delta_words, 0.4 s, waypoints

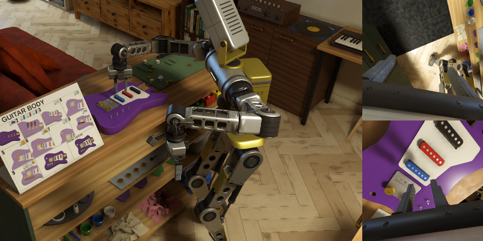R -251 1073 1717, 0 100 0, 98 0 22, 34. L 16 954 1047, 0 100 0, -23 0 97, 110. Base. Camera 1189, 3 59 81, 100 -4 0

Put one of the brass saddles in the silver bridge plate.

R right 81 up 2 away 123 cw 1 L right 0
